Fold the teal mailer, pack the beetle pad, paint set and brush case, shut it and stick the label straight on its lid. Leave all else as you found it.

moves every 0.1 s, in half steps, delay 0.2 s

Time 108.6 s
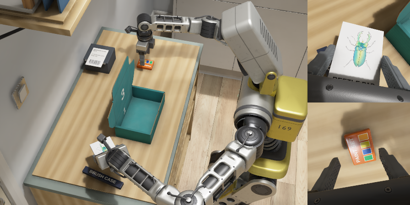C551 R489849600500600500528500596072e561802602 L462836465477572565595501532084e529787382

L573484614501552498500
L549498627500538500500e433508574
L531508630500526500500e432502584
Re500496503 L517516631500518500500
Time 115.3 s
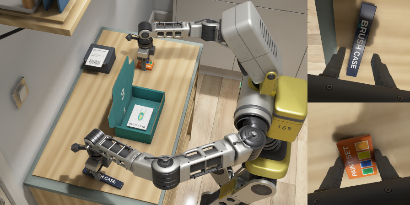C551 R490859601500600500525500597054e562806601 L450849449500600501543500590048e509779409

R500442500
R500440500
R500450500
R500470500
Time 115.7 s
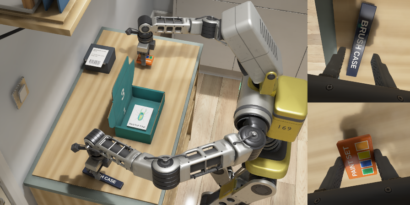C551 R490848601500600500525500597054e562802603 L450849449500600501543500590048e509779409

hold
hold
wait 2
R505488470500476500500
R514476438500450500500
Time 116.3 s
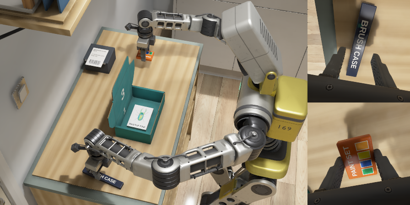C551 R490845601500600500525500597054e561800603 L450849449500600501543500590048e509779409

R530464410500428500500e508492509
R545460396498416499500
R548464386498412499500e499482504
R542470378498414499500e488476495
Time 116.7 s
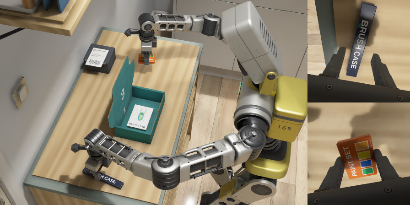C551 R494839587499600500485499599054e563799604 L450849449500600501543500590048e509779409

R526480372501422498500e464468477
R508490369501428498500e449476458
R486500369498438499500
R468504372497444500500
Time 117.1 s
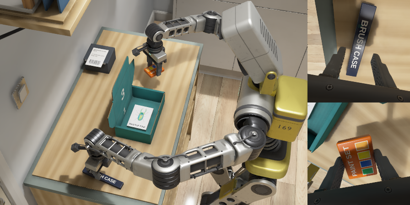C551 R500834561500600501431499572054e556794600 L450849449500600501543500590048e509779409

R454510376500452500500
R446518382500458500500
R452546403499468502500
R461574429499478502500
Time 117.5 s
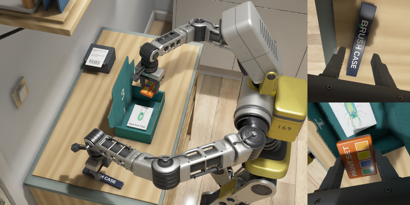C551 R491836530501600500407501536054e541794580 L450849449500600501543500590048e509779409

R476582463499488502500
R491570489
R499550502
R500532503
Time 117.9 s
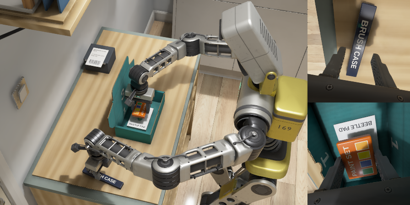C551 R485850521500600500403500525054e538800570 L450849449500600501543500590048e509779409

R500520503
R500512503
hold
R500500500502500501512
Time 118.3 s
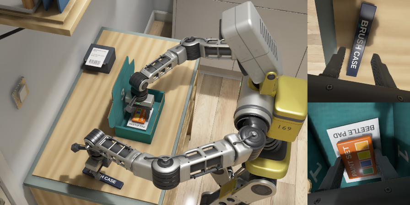C551 R485856521500600500403500526054e539803570 L450849449500600501543500590048e509779409

hold
hold
hold
hold
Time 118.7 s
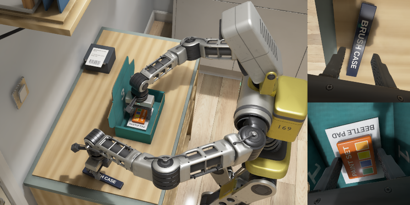C551 R485856521499600500403499526066e539803570 L450849449500600501543500590048e509779409

hold
R500472500e494482500
R502440501498500499474e493464508
R505412510494500500500
R514404523490500502500
R533418547480500504500
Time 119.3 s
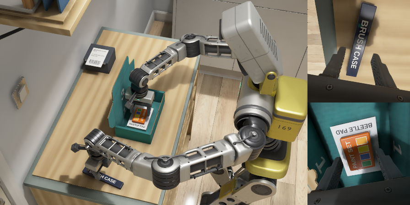C551 R486845521499600498403500526040e538797572 L450849448500600501543499590048e509779409

R550438567469500505500
R554440576466502505500
R546430572468500507500
R528422572469500505500
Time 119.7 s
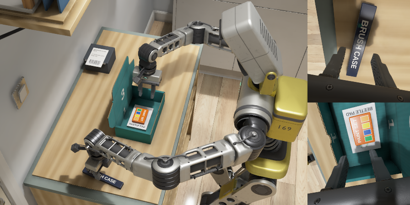C551 R495829534495598480404500526040e549796592 L450848449500600501543500590048e509779409

R504422578469500505500
R476434583472500505500
R451448582475500505500
R429464579478500504500
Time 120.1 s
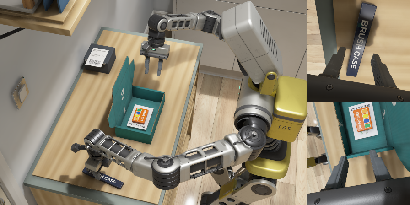C551 R497813550490591459403501526040e560794603 L450848449500600501543500590048e509779409

R419476573480500504500e471476478
R429488558485500503500e468474473
R448494539490500502500
R472500520
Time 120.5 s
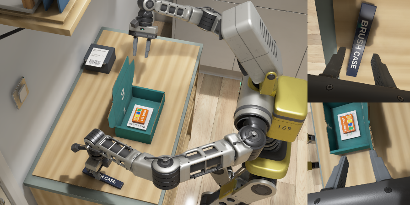C551 R482807566487583445403502526040e556789600 L450849449500600501543500590048e509779409

hold
hold
hold
R500500500 L500516500
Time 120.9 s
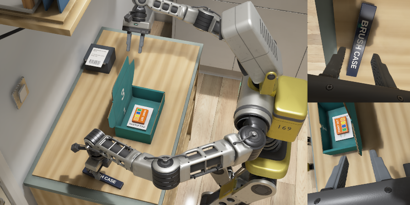C551 R479807569487582444403502525040e553788598 L450848449500600501543500590048e509779409

L500534500
L500548500
L500550500
L501538498
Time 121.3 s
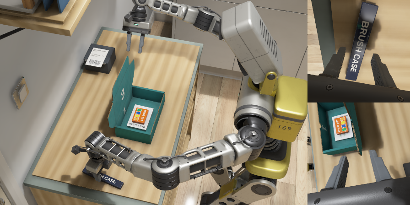C551 R479807569487582444403502526040e553788598 L450856449500600501543499590048e509782410

L500522500
L500510500
hold
hold
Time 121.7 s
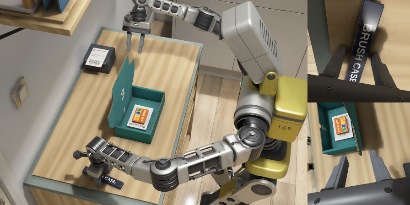C551 R479807569487582444403502526040e553788598 L450860448500600501543500590048e508784410

hold
L500500500500500500494
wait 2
L500500500500500500494
hold
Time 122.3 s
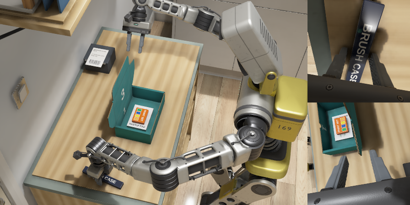C551 R479807569487582444403502526040e553788598 L450860448500600501543500590042e508784410

L500500500500500500494
hold
L500500500500500500494
hold
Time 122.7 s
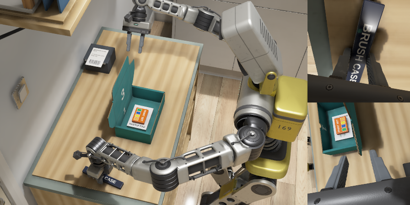C551 R479807569487582444403502526040e553788598 L450860448500600501543500590030e508784410

L500500500500500500494
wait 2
L500494500
L500482500
L499464502
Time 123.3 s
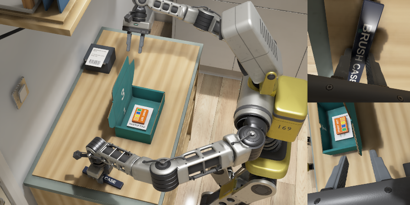C551 R479807569487582444403502526040e553788598 L450860448500600501543500590027e508784410

L500448500
L500442500e505466494
L500442500e503468497
L500458500
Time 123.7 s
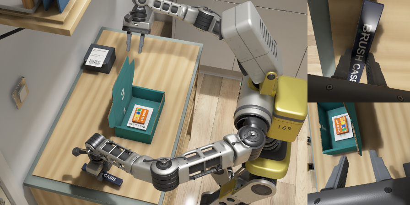C551 R479807569487582444403502526040e553788598 L450852448500600501543500590027e509780409

L500480500
hold
hold
L519496527500518500500
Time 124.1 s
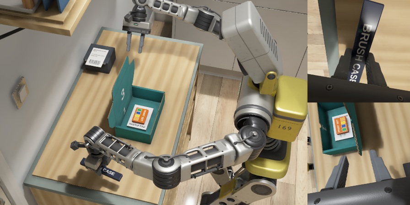C551 R479807569487582444403502526040e553788598 L450845449500600501543499590027e509777408

L541488554499538502500
R500500500 L567474569499558502500
L588466573500570500500
L598462574500576497500e507474495
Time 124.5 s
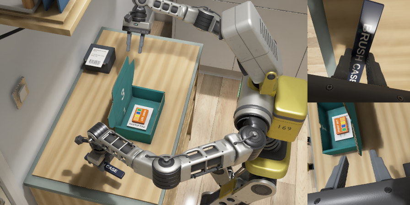C551 R479807569487582444403502526040e553788598 L456843456499600500559501581027e510775408

L598462574498576499500e501472508
L587470589498574499500e491476529
L571478604501570498500e477484560
L547490617501562498500e471492583
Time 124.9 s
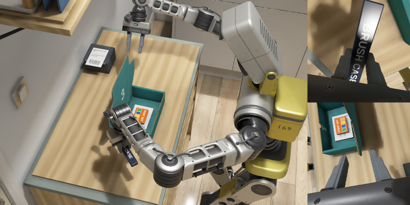C551 R479807569487582444403502526040e553788598 L479835474499600500595501531027e510770410

L527502624500552500500e469502603
L511512628500544500500e473512617
L501518628500536500500e483516620
L493536618501530498500e493526615
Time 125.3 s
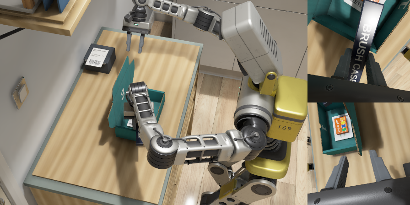C551 R479807569487582444403502526040e553788598 L487834500500600499600500491027e504770431

L490554600503524500500
L490564560502514501500
L494564522
L497548500
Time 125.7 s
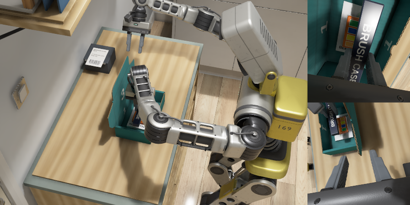C551 R479807569487582444403502526040e553788598 L486843520501600500596499473027e504777452

L497530497
L498518499
L498512499
hold
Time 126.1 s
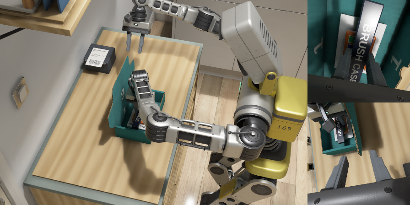C551 R479807569487582444403502526040e553788598 L486852521500600500596500473027e504782453

L498502499500500500516
hold
hold
hold
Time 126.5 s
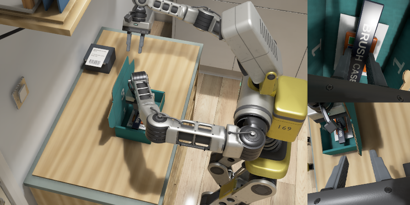C551 R479807569487582444403502526040e553788598 L486853521500600500596500473043e504782453

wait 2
R502510491500502503493 L500470500
R504524483 L500438500500500500517e501462496
R502538473500502503493 L498408499502500504500e502444491
R496544468500502503500 L500392497502500507500e506436484
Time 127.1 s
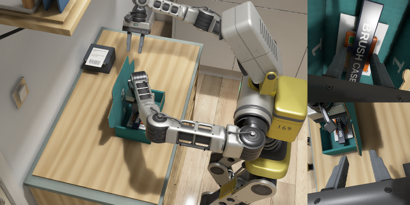C551 R479809567485582445404501526033e555790599 L485849521500600500596500473043e504778452

R493548468 L505384491502500510500
R492546469 L510384488502498513500
R494538474 L515386486504498514500
R496528480 L512386486504500514500e518436476
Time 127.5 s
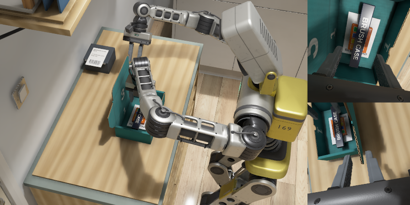C551 R478819560484582445404499527026e555796598 L486823519493600502596508473060e505765448

R498516490 L494386492503500515500e522440487
R498504496500500500493 L470390498503500515500e521450500
L442404506502500513500e517464520
R500500500500500500493 L426418510504498511500e515474534
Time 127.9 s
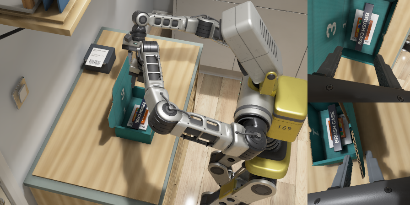C551 R477823557484582445404499527019e555798597 L485798517481598505595519474060e510753444

L430440511503498508500
R500500503500500500495 L445460508500500506500
L469480505
R500498500500500500497 L490494502500500503500
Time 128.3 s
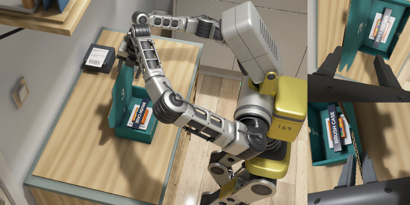C551 R477823557484582445404499527004e555798597 L472785519476597507594525475060e512749452

hold
R501500498500500503500
R507500498504500511500
R515502497506500521500
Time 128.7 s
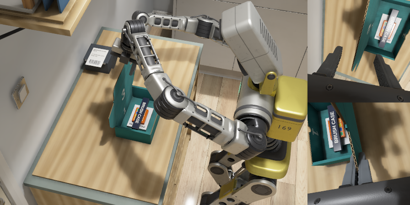C551 R477823557483582445404498527002e555798598 L470784520475597507593526475060e513749453

R520504496506500526500
R520504496508500528500
R514502496506498521500
R510502498504498514500
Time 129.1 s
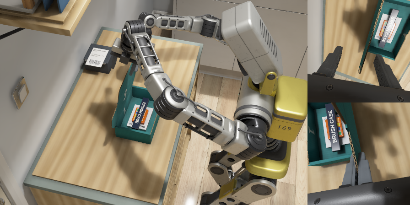C551 R481823556469580449406480527002e564802604 L470783520475596507593526475060e513749453

hold
R501500498500500503500
hold
hold
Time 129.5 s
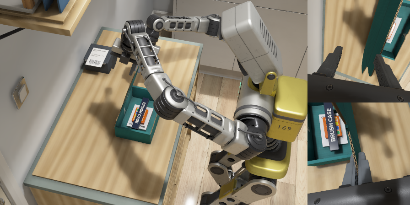C551 R482824556464579450407474526002e566803605 L470784520475597507593526475060e512749453

L496520502
L493540502
L494550500
L503546500
L526542494
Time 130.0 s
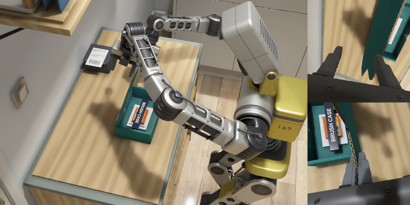C551 R482824556464579450407475526002e566803606 L469790520475597507593526475060e511752452

L547540488e494502461
L547548488e495504466
L535560490
L517564496
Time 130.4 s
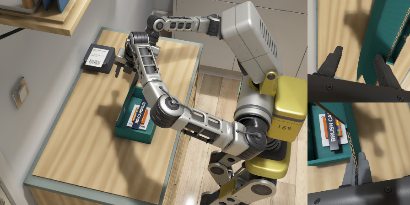C551 R482824556463579450407473526002e567803606 L476798518474596507593527475059e509753445

L504564498
L492558501
L482552503
L474544506
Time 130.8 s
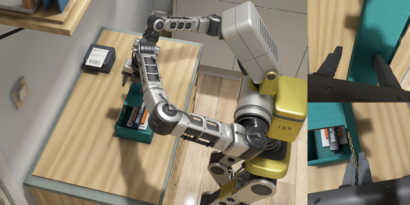C551 R482824556464579450407473526002e567803606 L478809518474596507593526475059e507759444

L472536508
L480524504
L492512501500500500460
L498504499502500501460
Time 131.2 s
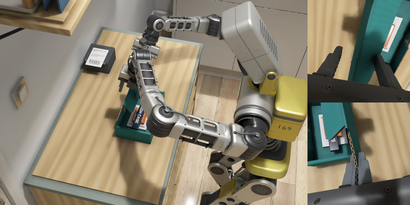C551 R482824556464579450407474527002e566803605 L474817519475597507593526475060e506763446

L501502498500500503460
hold
L503502503500500500500
hold
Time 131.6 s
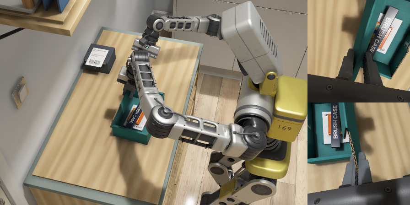C551 R482824556464579451407474526002e566803605 L473818518475597507593526475014e506763445

hold
hold
L504494501500500500527
L510486501500500500540e504486498
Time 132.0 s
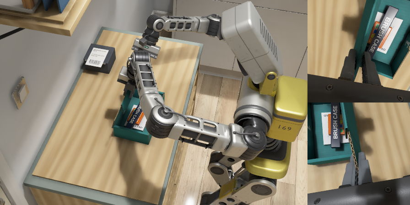C551 R482824556464579451407474526002e566803606 L474818519475597507593526475014e506763445

L515472497502500501525e507476492
L521458494502500501486
L519440493
L512432486504502498500
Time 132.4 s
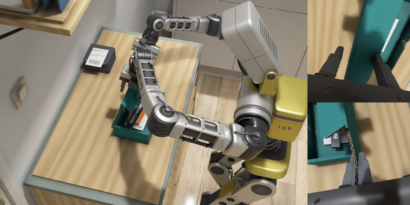C551 R482824556464579451407474526002e566803605 L477812518475596507593526475054e507759444

L494444455521506494500
L476462418539512489500
L468480393543514487500e516542347
L466496389540514490500
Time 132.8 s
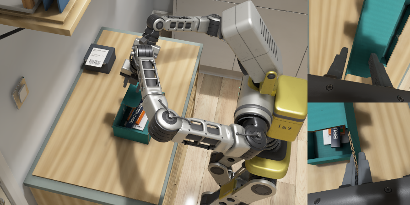C551 R482824556464579450407474526002e566803606 L476800509479595522593526474040e508759428

L468514396539514491500
L466532402539512489500
L471540427532510491500
L477540456524508494500
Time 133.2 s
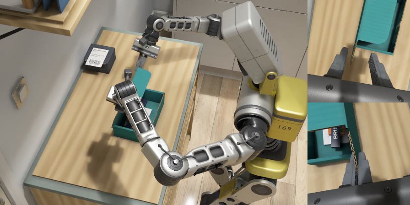C551 R482824556464579451407474526002e566803606 L467804484492584554593526473040e514772401

L487524484513504498500
L495510493
L500500500500500500500
hold
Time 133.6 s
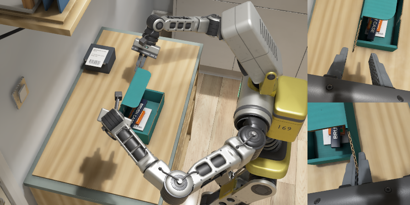C551 R482824556464579451407474526002e566803605 L465808480495579561592526473040e516778396

L500502503500500500493
L496512510
L494524519502500501493e492504509
L489536528502500504500e492506512
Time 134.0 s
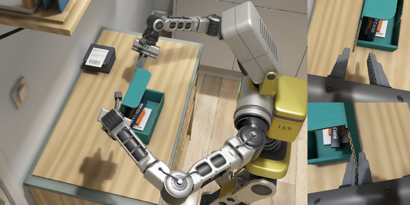C551 R482824556464579451407474526002e566803605 L465809481495579561592526473033e516779396

Re502496504 L488544532
L491546535502498501500
L494544537
L496540529
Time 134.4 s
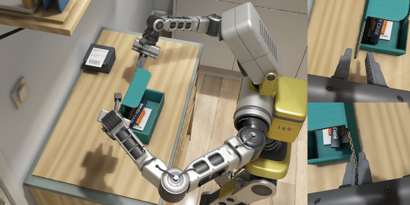C551 R482823556464579450407474526002e566802606 L463818488494578562592529473026e514780400

L496526520500500500497
L499512510
L502504504
hold
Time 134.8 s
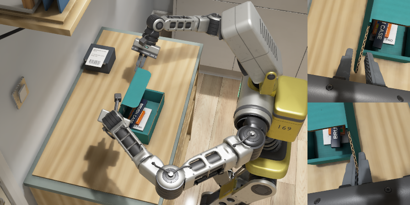C551 R482824556464579451407474526002e566802606 L462824492494578562592528474023e512783403

L500500500
L500500500500500500493
hold
L500500500500500500493
hold
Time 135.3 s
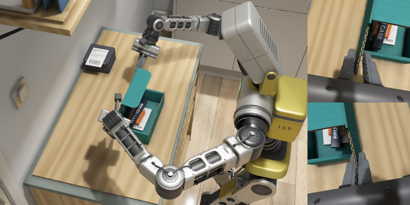C551 R482824556464579451407474526002e566802606 L462824493494578562592528474016e512783403

L500500500500500500497
hold
L500498500500500503497
hold
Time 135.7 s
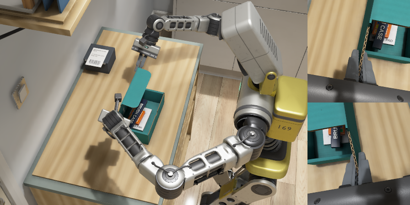C551 R482824556464579451407474526002e567802606 L463824493494578562592528473003e512783403

hold
hold
hold
hold
L497498500
